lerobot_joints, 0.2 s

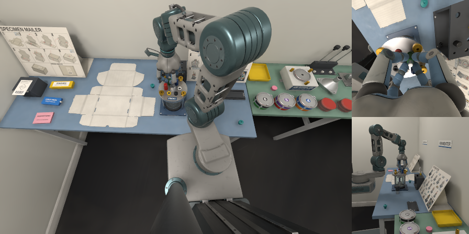R joints -14 -14 -8 128 0 61 96, 455 164 214, 0 0 -100, 38 -93 0, 16, tips 0 -18 156, 18 0 156, 0 17 157, -17 0 156. Torso joints 588. Base. Camera -1 160 756, 40 -2 -92, -6 -100 0
{"j1.pos": -13.9, "j2.pos": -14.3, "j3.pos": -8.4, "j4.pos": 127.7, "j5.pos": 0.3, "j6.pos": 60.6, "j7.pos": 95.6, "grip.pos": 10, "thumb_x.pos": 0.0, "thumb_y.pos": -18.0, "thumb_z.pos": 156.0, "index_x.pos": 18.4, "index_y.pos": 0.0, "index_z.pos": 156.4, "middle_x.pos": 0.0, "middle_y.pos": 17.4, "middle_z.pos": 156.7, "ring_x.pos": -17.2, "ring_y.pos": 0.0, "ring_z.pos": 156.5, "t1.pos": 587.8, "forward.pos": 0.0, "left.pos": 0.0, "turn_left.pos": 0.0}

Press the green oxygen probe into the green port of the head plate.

{"j1.pos": -13.9, "j2.pos": -14.0, "j3.pos": -9.9, "j4.pos": 123.9, "j5.pos": 0.4, "j6.pos": 65.9, "j7.pos": 95.3, "grip.pos": 10, "thumb_x.pos": 0.0, "thumb_y.pos": -17.4, "thumb_z.pos": 155.7, "index_x.pos": 16.3, "index_y.pos": 0.0, "index_z.pos": 155.5, "middle_x.pos": 0.0, "middle_y.pos": 17.1, "middle_z.pos": 156.5, "ring_x.pos": -16.8, "ring_y.pos": 0.0, "ring_z.pos": 156.3, "t1.pos": 587.9, "forward.pos": 0.0, "left.pos": 0.0, "turn_left.pos": 0.0}
